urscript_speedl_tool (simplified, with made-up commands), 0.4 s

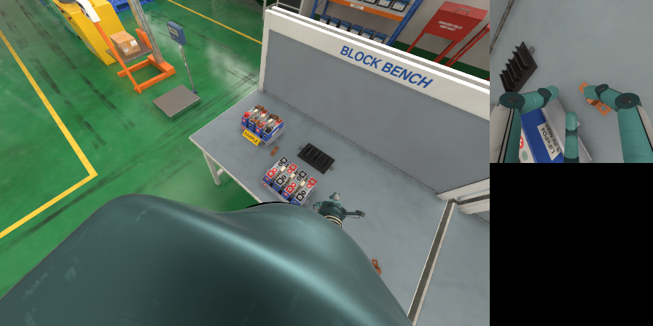R 379 735 200, 35 78 52, -36 63 -69, 41, tips 0 -29 153, 25 14 153, -25 14 152. Base. Camera 822, 0 87 49, 100 0 0

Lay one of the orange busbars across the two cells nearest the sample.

speedl(in_tool([0.003, 0.025, 0.029, 0.09, 0.07, 0.25]), a=5)
rq_move(184)
set_thumb([0.000, 0.000, 0.000])
set_index([0.000, 0.000, 0.000])
set_middle([0.000, 0.000, 0.000])
set_base([0.000, 0.000, 0.000])
